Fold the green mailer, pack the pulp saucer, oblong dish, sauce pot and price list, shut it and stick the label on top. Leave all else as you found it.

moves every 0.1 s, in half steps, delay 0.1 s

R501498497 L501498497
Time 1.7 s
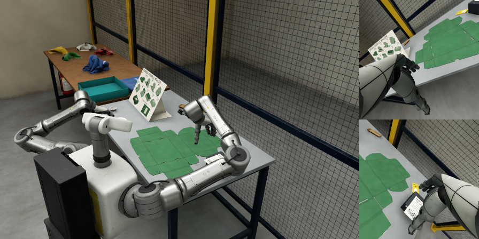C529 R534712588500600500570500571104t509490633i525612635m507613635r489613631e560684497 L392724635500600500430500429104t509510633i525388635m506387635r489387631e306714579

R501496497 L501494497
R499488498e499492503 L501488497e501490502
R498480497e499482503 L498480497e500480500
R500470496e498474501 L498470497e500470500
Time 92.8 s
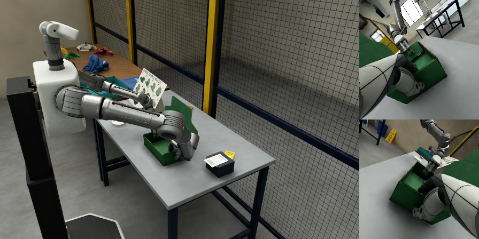C529 R496754606490598519451479584038t514525634i525579635m506579635r489545567e493655517 L464756662512598483454521586004t517457633i525436634m507437636r489452562e368684705

R495538503i501500500m501499500r500498507 Lt501472487
R494540506 Lt501472487
R493540504r501498508 Lt501472486
R492538502r501500511 Lt501472486
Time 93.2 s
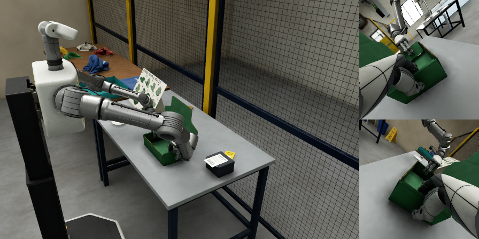C529 R496755608493598520450479584040t514523634i526579636m507579636r489543564e493656517 L464756662512598483453521586004t517457633i525436634m507437636r489453561e368684705

R492538502t500502500i499498500m499498500r500500511 Lt501472486
R495534498t501505500i499494500m499495500r500500509 Lt501472486
R497530495t501508500i500491500m500492500r499500508 Lt501472486
R498526492t502510500i500489500m500490500 Lt501472486
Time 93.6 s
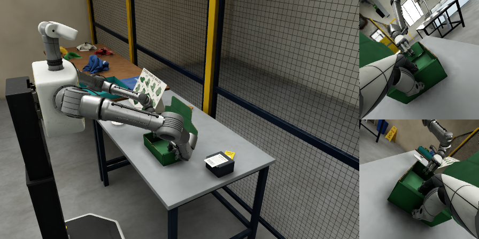C529 R495756609493598520450479584034t514526634i525576636m507576636r490543564e493656518 L464756662512598483453521586004t517457633i525436634m507437636r489453561e368684705

R500522491t501504500i500494500m500494500 Lt501472487
R501516493t500498500i500494500m500494500 Lt501472487i498508497
R501512493t501509497i499495498m500496498r500499504 Lt501472486
R501508493t502521494i498491497m500492496r500500501 Lt501472486
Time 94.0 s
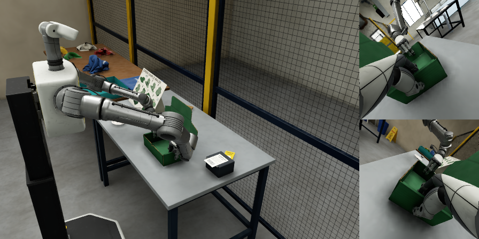C529 R495756608492598519450480584022t515529635i526566636m507567636r489544567e493656518 L464756662512598483453521586004t517457633i525436634m507437636r488453561e367684705

R502502492t503531489i498487495m499488494r500500498 Lt501472487
R502496492t503529489i498488495r500501497 Lt501472487
R501492493t503528489i498486495m499488495 Lt501472487
R499490494t502526490r500501497 Lt501472487
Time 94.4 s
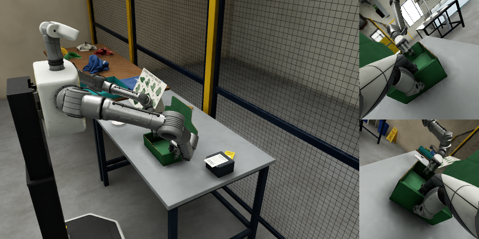C529 R496756607491598518450480584012t516535633i525563634m506563634r489546565e493654517 L464756662512598483454521586004t517457633i524436634m507437636r488453561e367684706

R500492496t501523492i499488496 Lt501472487
Rt501520493i499491497m500492497 Lt501472487
Rt501520493r500499499 Lt501472486
Rt501526490i498488496m499490495r500499499 Lt501472486
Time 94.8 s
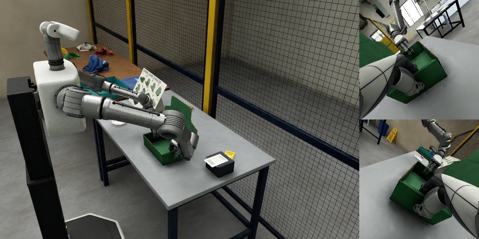C529 R496755607491598518450480584009t516536633i525561634m507561634r488548563e493654517 L464756662512598483454521586004t517457633i524436634m507437636r488453561e367684706

Rt501527489i498488495m499489494 Lt501472487
Rt502528489i497486495m499487494r500499498 Lt501472487
Rt501529488 Lt501472487m499513494
Rt501529488i497487495 Lt501472487
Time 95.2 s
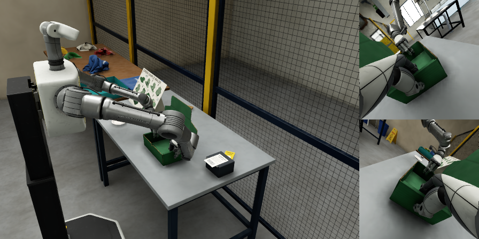C529 R496755607490598518451480584005t516537633i525559634m507559634r488548562e493654517 L464756662512598483454521586004t517457633i524436634m507437636r488453561e367684706

Rt501530488i498487495m499489495 Lt501472487
Rt501530488m499489495 Lt501472486
R499504498t501530487 Lt501472486
R499510498t501530487r501499499 Lt501472486
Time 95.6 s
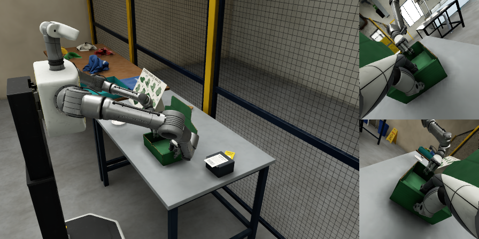C529 R496755606490598518451480585004t517538634i526558635m507559634r488548561e493654517 L464756662512598483454521586004t517457633i524436634m507437636r488453561e367684706

R499514498t501530487 Lt501472486
R499516498t501530487i497488495 Lt501472487
R499522498t501530487 Lt501472486
R499528498t500526490i497490496m499491495 Lt501472486
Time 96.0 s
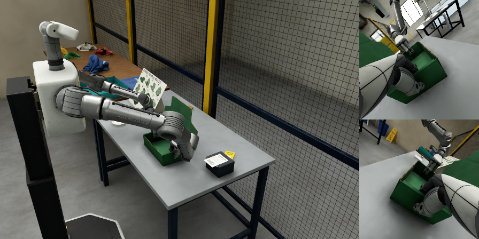C529 R496756606491598518450479584004t517538634i526558635m507558634r489548561e493655517 L464756662512598483454521586004t517457633i524436634m507437636r488453562e367684705

R499530498t500511496i499496498m500496498 Lt501472486
Rt500499500i501500500m500500501r500500501 Lt501472486
R499530498i501501500m500501500 Lt501472486
Ri500501500r500500501 Lt501472486
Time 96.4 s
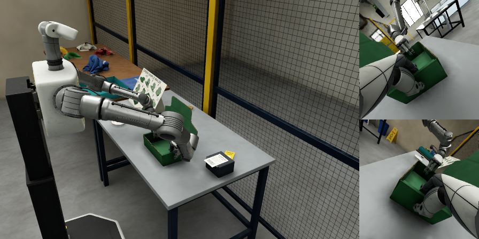C529 R496756607491598519450480584007t516536634i526559635m507559635r489548560e493656518 L464756662512598483454521586004t517457633i524436634m507437636r489453562e368684705

Rt500501500i499501500m500501500r500500501 Lt501472486
Ri499501501m500501501r500496509 Lt501472486
R500522496i500497501m500497501r500496511 Lt501472486
R500516496 Lt501472486
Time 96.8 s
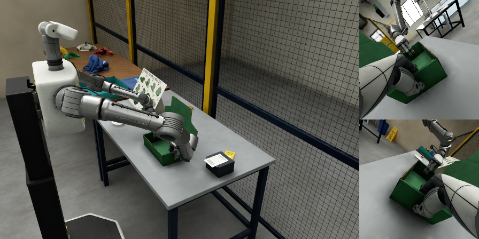C529 R496756607492598520450479584009t516535634i526560635m507560635r489545562e492656517 L464756662512598483454521586004t517457633i524436634m507437636r489453562e368684705

R497512499t500504499m500499499 Lt501472486
R497506499t501515496i498492497m499493496r500500504 Lt501472486
R497500499t503525491i496487494m499488493r500501501 Lt501472487
R496496500t503530487i496484492m499485492r500501498 Lt501472487
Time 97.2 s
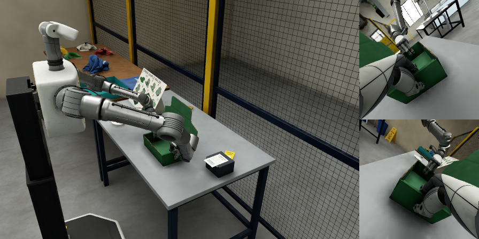C529 R496756606491598519451479585005t517538634i526559636m507560636r489543567e493656516 L464756662512598483454521586004t517457633i524436634m507437636r488453561e367684705

R496494500t503528488r500501497 Lt501472486
Rt503530487i496484493m498485492r500501497 Lt501472486
Rt503530487r500501497 Lt501472486
Rt503530487r500501497 Lt501472487
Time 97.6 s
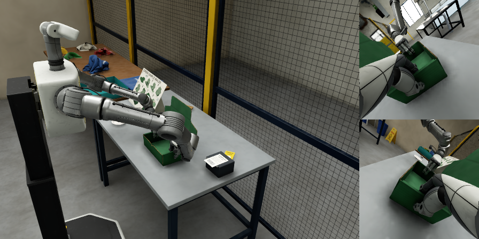C529 R496755606490598518451479585004t517539634i527558636m506559635r489545563e493655517 L464756662512598483454521586004t517457633i524436634m507437636r488453561e367684706

Rt503530487 Lt501472487
Rt503530487 Lt501472487
Rt503530487r500500499 L499498498500500500500t501472486
Rt502530487 Lt501472486
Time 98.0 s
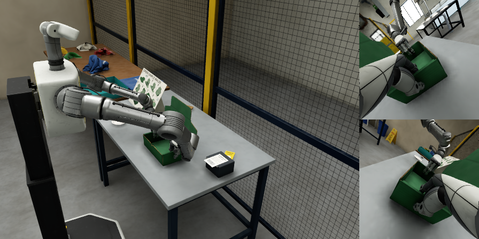C529 R496755606490598518451479585004t517539634i526558636m504559635r489546561e493655517 L464756662512598483454520586004t517456633i524436634m507437636r488453561e367684706

Rt502530487 Lt501472486
Rt502530487 Lt501472486
Rt502530487 Lt501472486
Rt501516495i498492497m501492497 L499500498t500486494i500505498m499507497
Rt500501500i500499500m500499500 Lt500499500i500501500m500501500
Rt500499500i500501500m500501500 Lt500501500i500499500m500499500
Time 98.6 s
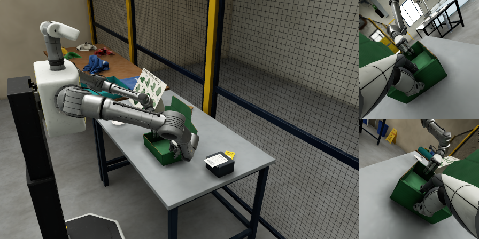C529 R496755606490598518451479585005t517538634i526559636m505559636r489546561e493654517 L464756662512598483454521586005t517457633i525436634m507437636r489453561e367684706

hold
Rt500500499i500501499m500501499 Li500499500m500499500
Rt500500499 Lt500500499i500499500m500499500
Rt499496499i500505499m499505499r500500501 Lt500501499i500497500m500498499
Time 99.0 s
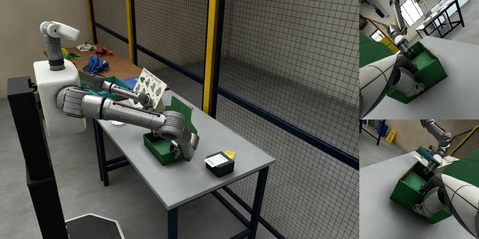C529 R496755606489598518451479585009t516536634i527561636m504561636r489546561e493655517 L464756662512598483454521586009t517459634i525434634m507435636r489453560e367684706

Rt499496500i500508500m501506500r500498505 Li500498500r500500501
Ri499506500m502505500r500499506 Lt500501500i500499500m500499500
Rt500500501i499502500r500499506 Li500501500
R500496500t499497500i499504500m501505500r500499505 L496496497498496501500t499507501i500496500m500494500r500502503
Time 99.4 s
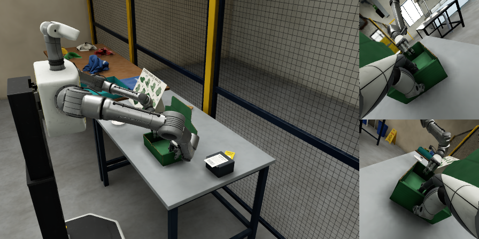C529 R496755606489598518451479585019t516532634i526568635m505567635r489545566e493655517 L464756662512598483454521586012t517460633i525432634m507433636r489453561e367684706

R501492502t499494500i500507500m501508500r500499504 L495490496497490504500t498511501i500490501m500492500r500501504
R501470502 L495464496497490504500t498511501r500501507
R497432499r500500502 L496428497i501495501m499497500r501501506
R496408497501504502500 L499412494500496500500t500498500i501504500m499504499r501502506
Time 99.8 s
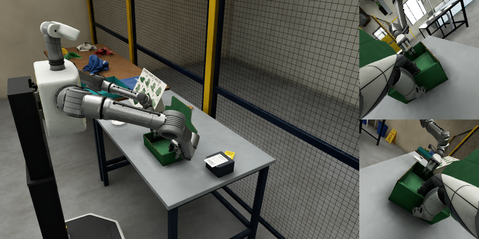C529 R496751607489598518451479585031t515527634i526574635m507574635r489544570e494649515 L463751662511598482449521583031t515471634i525423635m507426636r489455567e364680708

R497408495503508501500t499496500i500504500m500504500 L499422487501492502500
R494422490505516502500t499495500i500506500m500505500 L504450475504484503500i500505500
R492434486508526502500 L510480460506476506500t500499500i499500500m500501500
R491442484510532506500i500502500m500502500 L511498450507470508500t500495499i499502499m500502499r500500499
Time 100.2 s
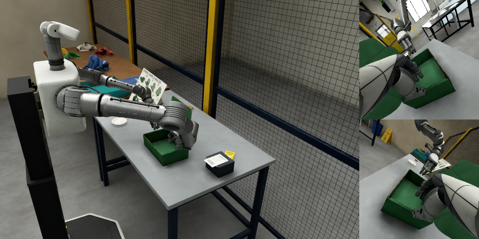C529 R495733606491597521459477588040t514523634i526579635m507579635r489544571e494638505 L464737659511598485441518579023t515468634i526428635m506430635r490457571e364676711

R492446482512532505500 L511502446508466507500t500501500i500501500m500501500r499500500
R490446483511532503500 L511502446507466505500t500499500
R489446483511534503500 L512502448507466505500t500495499i500503500m500503500r500499498
R491456487508526502500 L510504460506474503500t501487497i499506499m500506498r501500497
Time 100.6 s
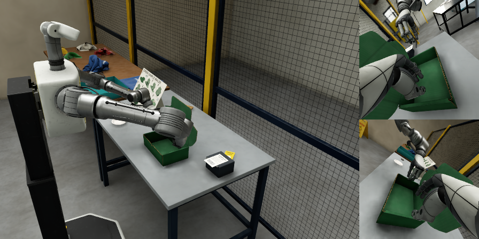C529 R494721603494595530482469593042t514522634i526580635m507580635r489544571e490639488 L467738648507599492423511563021t516467634i525429635m506431635r489457571e366685705

R495478491 L504502479504486500500t500502500i501500500m500499500r500500501e511522483
Lt499507502i501499501e505504497
Lr500500502
hold
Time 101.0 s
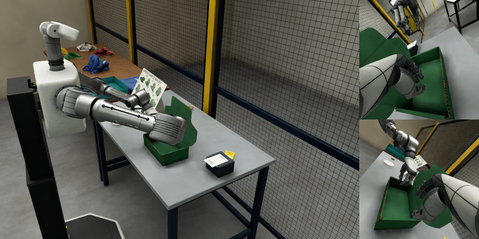C529 R494717602496594533490467594042t514522634i526580635m507580635r489544571e488640485 L468738645507600495417508556020t516467634i526430636m507431635r489457571e366688703

L497498499
hold
R496498497 L495496498
hold
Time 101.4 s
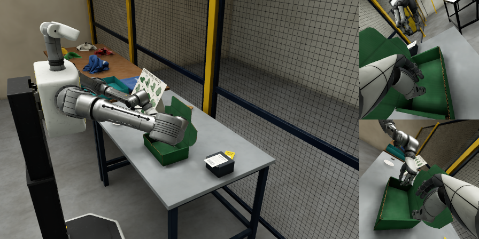C529 R494717602496594533490466594042t514522634i526580635m507580635r489544571e488640484 L468738644507600495418509556022t515469635i526431636m507431635r489457571e366688703

hold
hold
R496498500500502500500
R488500507502502499500
R473504517503504498500
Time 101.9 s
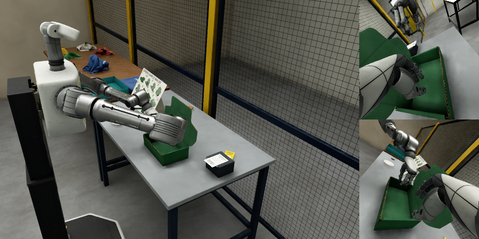C529 R493717602497594533491466594042t514522634i526580635m507580635r489544571e488641484 L468738645507600495418509556022t515469635i526431636m507431635r489457571e366688703

R456504529505508497500
R445500537507514496500
R439492538509518495500
R441480533510524494500e469604494
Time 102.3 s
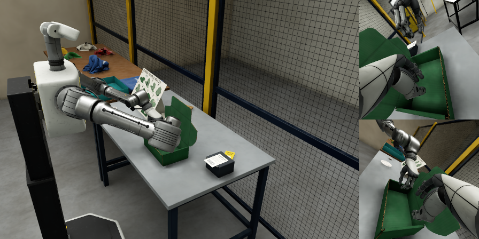C529 R484717609501593537497463593042t514522634i526580635m507580635r489544571e486654484 L468738645507600495418509556022t515469635i526431636m507431635r489457571e366688703

R453466522513532495500e456616486
R468456504514538497500e445616483
R483450486514544497500e438610479
R496450468512546498500e434600480
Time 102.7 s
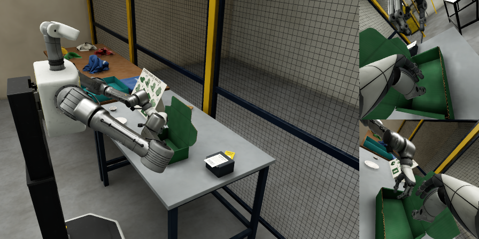C529 R477710612513589543518455588042t514522634i526580635m507580635r489544572e476676481 L468738645507600495418509556022t515469635i526431636m507431635r489457571e366688703

R507454455509544500500e434588480
R513462449507540501500e440570483
R512472452504532500500e451550486
R508482466502522499500e467534493
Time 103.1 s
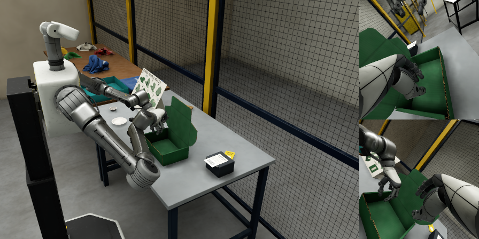C529 R479701603525587543543450575042t514522634i526580635m507580635r489544572e463691476 L468738645507600495418509556022t515469635i526431636m507431635r489457571e366688703

R504492482500512500500
R500498496
hold
hold
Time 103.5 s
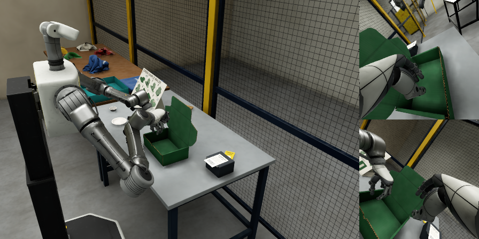C529 R480699599528587541549450571042t514522634i526580635m507580635r489544572e461693476 L468738645507600495418509556022t515469635i526431636m507431635r489457571e366688703

L497498499
Rt500498500i500502500m500501500
Rt498491501i500511502m500506501r500499506
Rt497480501i499520502m500517501r499503530
Rt496475500i499527500m500526501r499533555
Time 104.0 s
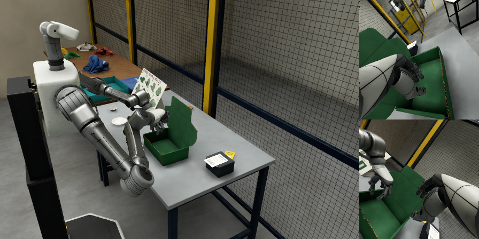C529 R480699599528587541549450572062t512512635i526592637m507588636r488542582e461693476 L467738645507600495418509556022t515469635i526431636m507431635r489457571e366688703

Rt497480499i499518498m500525499r500564550
Rt498487498i500510498r501562526
Ri500504499r501531505
Rr500514498
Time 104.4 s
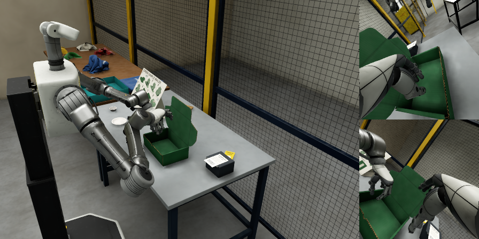C529 R480699599528587541549450572104t509491633i525611635m507612635r489607633e461693476 L468738645507600495418509556022t515469635i526431636m507431635r489457571e366688703

Ri499500500m499500500r500504499 Lt500498500i500502500
R510490517508500493500t500503500i500494500m500496500r500500499 L500500496498492505500t501497500i500503500m500503501
R525478545520500487500t501507501i500491501m500492500r500493500 L501502490497476511500t501494499i499503499m500501500r500500499
R538472564529500482500t501510501i500490500m500490500r500490500 L504504486496466514500t500499500i500501500r499500500
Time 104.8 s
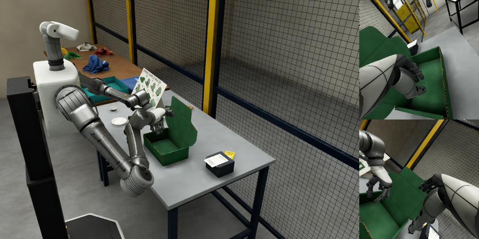C529 R483697604532583547547444568097t509493633i525605635m507608635r489608632e460696479 L468738644504600495413506549016t516465634i526433636m506432635r489457571e367690701

R540470569531500478500t502510500i500490500m500490500r500489500 L504506486494464515500m500501500r500500501
R539470570533500477500t502510500i500490500m500490500r500490500 L503506485495464516500r500500501
R539470570533500477500t502510500i500490500m500489500r500490500e464560575 L503504485495464516500
R547474568529500482500t502510500i500489500m500489500r500490500 L503508485497466515500
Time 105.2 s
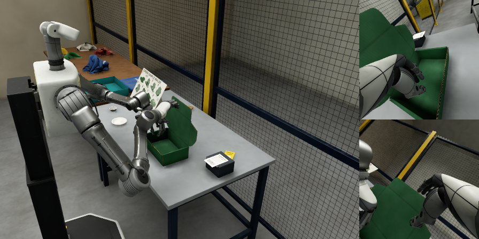C529 R492690620543564563536423553071t511506634i525593636m507595635r489594632e454708493 L468740641494599490403496525017t516466635i526433636m506433635r489457572e370697695

R557480567524500485500t502511500i500489500m500489500r500489500 L504518486496468514500
R569490562517502489500t502510500i500495500m500489500r500494500 L501544490499476510500
R578500558t501508500i500496500m500495500r500495500 L500576496
R567516543503500498500t500503500i500497500m500496500r500496500 L498590497500498500500
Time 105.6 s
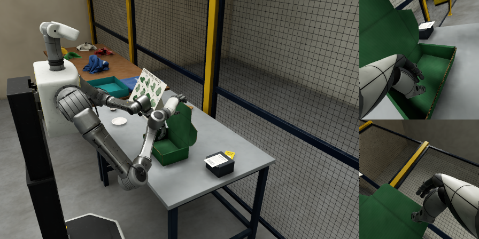C529 R507688633548553570530415544047t513519634i525583636m506582635r489584632e452713509 L469749639488598487401489508017t516466635i526433636m506433635r489457572e371704688

R545536528503500498500t500498500i500499500m500499500 L497582499
R524552514505500497500t500504500i500496500m500497500 L496564497
R513558507505500497500t501511498i500493499m500496499 L496548497
R506546503t501515498i500491499m500495499r500497500 L497530499
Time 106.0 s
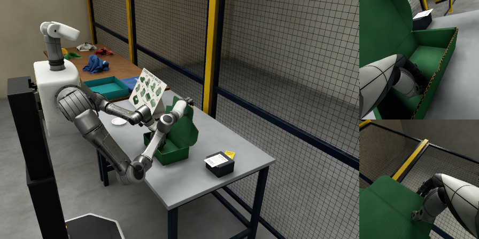C529 R514697638549550571528414542042t514523634i525584636m506579635r489581632e444719519 L469763638489598486401490508015t516466635i526434636m506436634r489457572e369708684

R504528503t500503500i500493499m500499500r500494500 Li500499500
Rt499497500i500492499 Lm501496502
Rt498494501i500491500 L494520501500500504500m501495503
Rm500501500 L494518501
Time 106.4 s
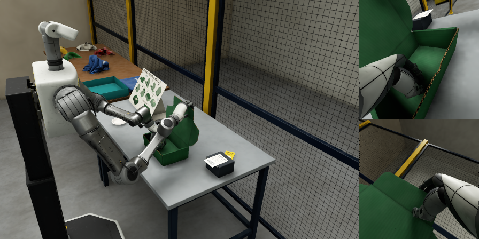C529 R515699638549550572529413541042t515526633i525590636m506577635r489575632e441720521 L470763638490599487401491508014t516466635i526435635m507437633r489457572e369708683

Rt499498500i499488499 Li499497501m501493504
Rt500504500i499485499m500499500 Lm501492505
Rt500509498i499483498m500498499 Li499496501m501491505
Rt500511498 Li500496501m501490505
Rt500509498i500484499e477510517
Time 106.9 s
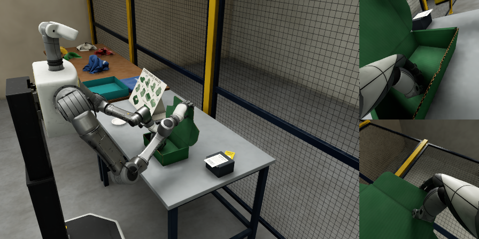C529 R515699638549550572529413541042t514524633i525589635m506576634r489575632e441721521 L469763638490599487401491508014t516466635i525435635m507437633r489457572e369708683

Rt500507499e466514526 Lm501489506
Rt499503500i500486500m500501501e466512526 Li500495502m501488506
Rt499501500e470510524 Lm500487507
Rt499500500i500487500e469510526
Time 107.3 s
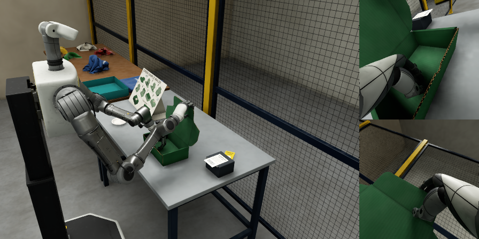C529 R514699638549550572529413541040t515527633i525589636m506577635r489575632e434723526 L469763638490599487401491508015t516466635i525434635m507436634r489457572e369708683

Rt499499500i500488499m500501500e470510528 Li501495501m500486506
Rt499498500e468510529 Li501495501m501486506
Rt499498500i500489499e466508533 Lm501485507
Rt499498500e461506537 Lm501484507
